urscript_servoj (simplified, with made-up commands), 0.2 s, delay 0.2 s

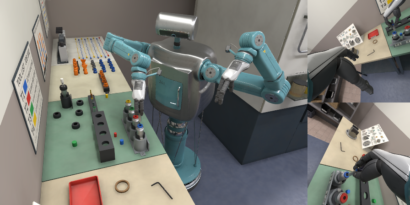R joints 123 0 -96 81 85 -63 52, 523 126 1056, 0 0 -100, 83 56 -1, 2, tips 15 38 123, 24 57 125, 6 54 125. L joints 33 89 36 121 101 -109 32, 339 412 1180, 0 0 -100, -100 0 0, 96, tips 15 12 123, 21 -106 124, 4 -106 125. Torso joints 239. Base. Camera 1115 686 1604, -66 -54 -52, -65 76 4
right: servoj([2.1504, 0.0043, -1.6731, 1.4091, 1.4838, -1.1049, 0.9034])
right: rq_move(249)
right: set_thumb([0.015, 0.038, 0.123])
right: set_index([0.024, 0.057, 0.125])
right: set_middle([0.006, 0.054, 0.125])
left: servoj([0.5752, 1.5590, 0.6365, 2.1084, 1.7609, -1.9010, 0.5630])
left: rq_move(0)
left: set_thumb([0.015, 0.012, 0.123])
left: set_index([0.021, -0.106, 0.124])
left: set_middle([0.004, -0.106, 0.125])
set_torso([0.239])
set_base([0.000, 0.000, 0.0000])

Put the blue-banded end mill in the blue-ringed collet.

right: servoj([2.1297, -0.0045, -1.6839, 1.4096, 1.4578, -1.0825, 0.9046])
right: rq_move(255)
right: set_thumb([0.016, 0.046, 0.121])
right: set_index([0.023, 0.051, 0.123])
right: set_middle([0.006, 0.052, 0.124])
